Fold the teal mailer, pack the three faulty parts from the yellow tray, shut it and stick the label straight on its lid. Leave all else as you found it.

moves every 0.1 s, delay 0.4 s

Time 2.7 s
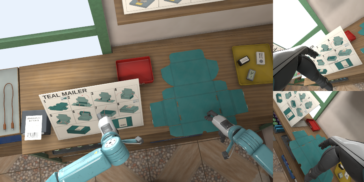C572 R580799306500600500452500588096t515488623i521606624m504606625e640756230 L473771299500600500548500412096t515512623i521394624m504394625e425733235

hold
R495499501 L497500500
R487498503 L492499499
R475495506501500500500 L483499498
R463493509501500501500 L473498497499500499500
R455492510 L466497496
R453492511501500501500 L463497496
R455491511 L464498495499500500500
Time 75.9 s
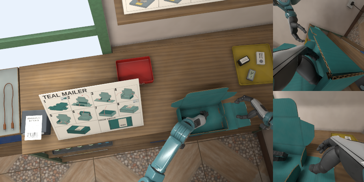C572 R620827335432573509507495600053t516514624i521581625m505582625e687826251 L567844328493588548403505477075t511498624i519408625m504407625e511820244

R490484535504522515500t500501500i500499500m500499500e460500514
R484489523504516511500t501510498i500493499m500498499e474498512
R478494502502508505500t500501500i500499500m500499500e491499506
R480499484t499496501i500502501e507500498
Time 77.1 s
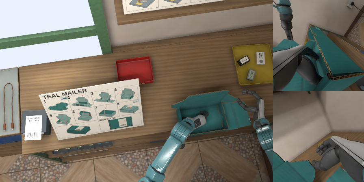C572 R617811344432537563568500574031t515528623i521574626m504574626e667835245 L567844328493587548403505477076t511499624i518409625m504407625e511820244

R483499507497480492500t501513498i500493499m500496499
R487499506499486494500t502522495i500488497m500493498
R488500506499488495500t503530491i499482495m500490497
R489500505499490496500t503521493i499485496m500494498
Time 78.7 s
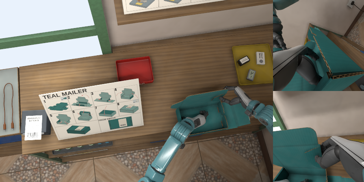C572 R593811343424565504505500600000t514545618i521559623m505562623e673816270 L567844328492587548403504476076t511499624i518409625m504407625e511820244

hold
R496502499
R498502499t505516493i498484494
R500502500499500499500t504510497i499489496m500493498
R503502500t503506498i499493497m500495498
R505502501500500498500t501503499i501498499m500499499
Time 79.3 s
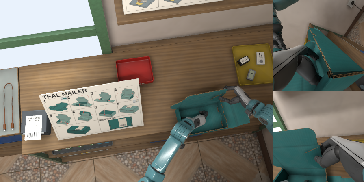C572 R593811344424564504504500600000t514545620i522557624m504561624e673816271 L567844328492587548403504476077t511500624i518410625m504407625e511820244

R507502502t500502499i501500500m500500499
R508502502t499501499i501500500
R510501502499501498500
R515500501499500494500t500501499i500500499m500500499
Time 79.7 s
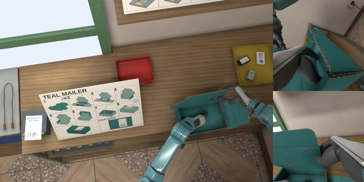C572 R594811343424565503504500600000t515543621i521557624m504560625e673816271 L567844328492587548403504476076t511500624i518409625m504407625e511820244

R521499499500500491500t500499499i499501499m500502500
R526500497500500488500t500488502i499509500m500509501
R528499497499500486500t501489503i499506501m500504501
R524499498499500488500t501484503i500510501m500508501
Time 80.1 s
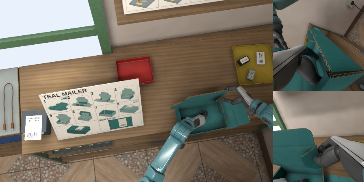C572 R597811343426567503504500600004t514542621i522560625m504562624e675815271 L567844328492587548403504476076t510499623i518409625m504407625e511820244

R517500498499500491500t501487502i500507501m500506501
R509500499
R503501501t500494501
hold
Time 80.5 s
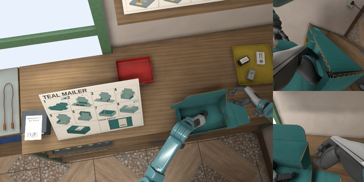C572 R607811342437578503504500600017t514535622i521566624m504567625e682811272 L567844328492587548403504476076t510500623i518409625m504407625e511820244

hold
R502503499501498498500t500498500i500502500m500502500
R504505497503495496500
R507508495505492495500t500496500i500505500m500504500
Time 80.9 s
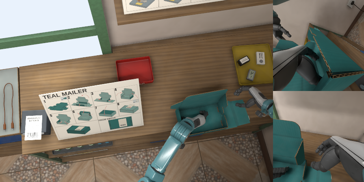C572 R612811341444583502504500600035t515522624i521572625m504573625e684809272 L567844328492587548403504476076t510500623i518409625m504407625e511820244

R509510493505490494500t500498500i500502500m500502500
R511512492506489493500t501494500i500505500m500505500e519497491
R512512492506488493500t501498500i500502500m500502500
R512511492506488493500t500493500i500506500m500506500
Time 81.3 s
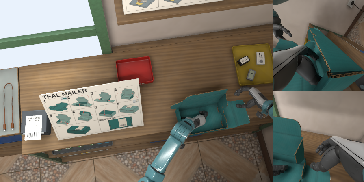C572 R613811340445584502502499600038t515520624i521573625m504574626e686809271 L567844328492587548403504476076t510500623i518409625m504407625e511820244

R512511493506489493500t500498500i500502500m500501500
R512512493506489493500t500493500i500506500m500506500
R512512493506489493500t500498500i500502500m500501500
R513512493506489492500t500493500i500507500m500507500
